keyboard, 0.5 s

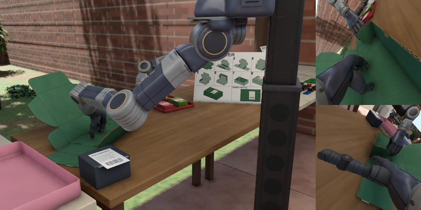R -97 457 1392, 1 100 1, -39 1 -92, 96, tips 123 4 33, 26 139 102, 4 153 102, -17 142 101, -38 122 87. L -264 458 1181, -17 98 10, -32 4 -95, 49, tips 10 -18 122, 19 -81 125, 4 -82 125, -13 -83 122, -28 -84 109. Base. Camera 1255, -1 28 96, 100 3 0

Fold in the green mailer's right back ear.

R> d9 r7 w50 i3 e7 l1 index 0 1 -2 L> z4
